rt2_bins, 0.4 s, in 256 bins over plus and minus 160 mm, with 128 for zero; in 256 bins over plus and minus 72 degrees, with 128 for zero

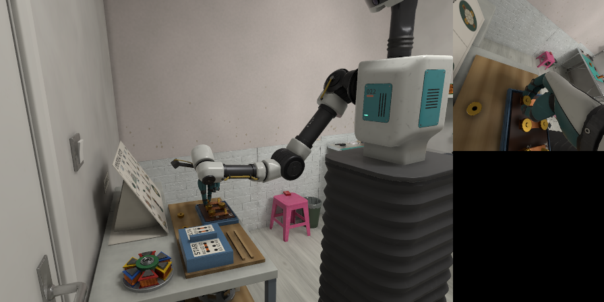R 455 -410 60, 1 0 -100, -54 -84 -1, 18, tips 14 30 124, 24 62 125, 6 62 125, -10 43 56, -22 42 51. Base. Camera 832 555 493, -43 -88 -23, -90 44 -3

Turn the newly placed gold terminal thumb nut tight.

0 128 128 128 128 128 137 175 127 118 129 129 136 129 128 137 129 128 128 129 128 128 128 128 128 128
